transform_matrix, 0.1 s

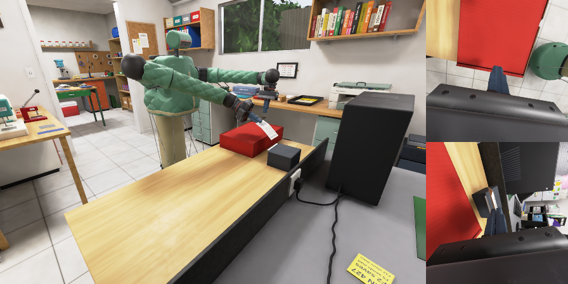R 925 -174 170, 91 1 -42, 42 1 91, 0. L 833 53 166, -1 -24 -97, -100 1 0, 0. Base. Camera 1409 -1026 468, -63 67 -39, 73 68 -2
right matrix: -0.016 0.423 0.906 0.925 1.000 0.006 0.015 -0.174 0.001 0.906 -0.423 0.170; gripper: 0.000
left matrix: -0.010 -1.000 -0.007 0.833 -0.971 0.012 -0.239 0.053 0.239 0.004 -0.971 0.166; gripper: 0.000
base: 0.000 0.000 0.000

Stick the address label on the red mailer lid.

right matrix: -0.007 0.375 0.927 0.900 1.000 0.006 0.006 -0.155 -0.003 0.927 -0.375 0.170
left matrix: -0.010 -1.000 -0.007 0.833 -0.971 0.012 -0.239 0.053 0.239 0.005 -0.971 0.165
